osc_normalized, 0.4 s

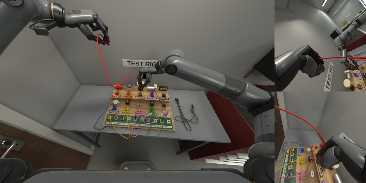R 517 -27 258, -21 26 -94, 65 76 6, 2, tips 16 36 123, 24 52 125, 6 56 124, -13 42 56. L 553 140 491, 28 -44 -85, -27 81 -51, 0, tips 16 -37 123, 24 -58 126, 6 -49 121, -14 -43 56. Base. Head 0 49. Camera 129 0 639, 66 0 -75, 0 -100 0

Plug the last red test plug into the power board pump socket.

[0.049, -0.086, -0.160, -0.023, -0.077, 0.001, 1.00, 0.000, 0.000, 0.000, 0.000, 0.000, 0.000, 0.000, 0.000, 0.000, 0.000, 0.000, 0.000, 0.099, 0.137, -0.551, 0.113, 0.228, 0.036, 1.00, -0.003, 0.007, 0.003, 0.000, 0.000, 0.000, 0.000, -0.007, 0.006, 0.000, 0.000, 0.000, 0.000, 0.000, 0.000, 0.000, 0.000]
